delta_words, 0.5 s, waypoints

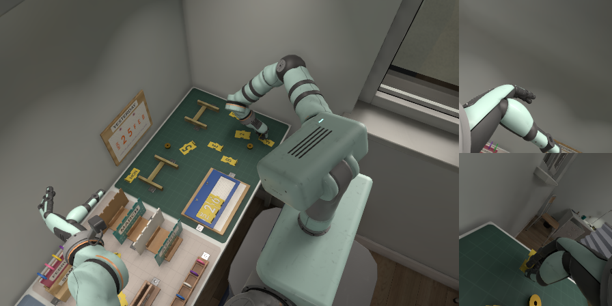R 130 1144 850, 9 99 14, 84 1 -55, 0, tips 13 32 104, 20 44 105, 5 44 105. L -304 609 311, 1 28 96, 100 1 -2, 81, tips 13 10 103, 18 -89 104, 3 -89 105. Base. Camera 1196, 0 83 55, 100 0 0

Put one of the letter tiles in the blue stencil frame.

R left 40 up 16 near 75 tipnear 1 cw 28 tipleft 5t501506498i499497499m500497498 L right 0 B500500500
